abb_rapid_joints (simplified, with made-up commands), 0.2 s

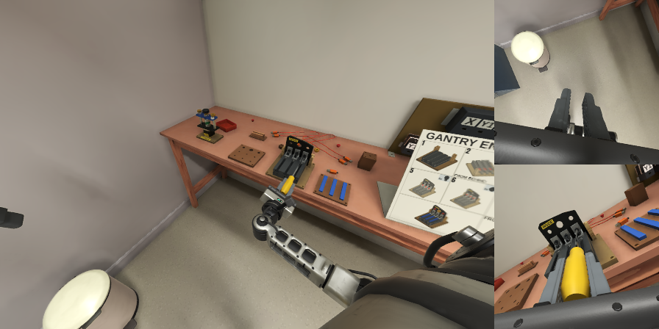R joints 0 15 -24 90 -78 -79 114, 451 -355 72, 56 -83 0, -79 -53 -32, 25. L joints 73 64 -47 131 -98 105 -120, 387 250 312, 38 0 -93, 0 -100 0, 18. Torso joints 474. Base. Camera 118 -35 537, 70 -31 -64, -41 -91 0
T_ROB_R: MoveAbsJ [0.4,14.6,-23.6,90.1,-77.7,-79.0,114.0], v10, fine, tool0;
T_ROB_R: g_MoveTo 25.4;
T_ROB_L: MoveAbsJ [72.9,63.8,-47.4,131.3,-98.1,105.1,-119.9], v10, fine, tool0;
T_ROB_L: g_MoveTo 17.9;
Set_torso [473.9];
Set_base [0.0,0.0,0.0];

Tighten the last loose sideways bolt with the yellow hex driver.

T_ROB_R: MoveAbsJ [1.3,15.7,-25.2,89.8,-76.6,-80.4,84.9], v40, fine, tool0;
T_ROB_R: g_MoveTo 15.5;
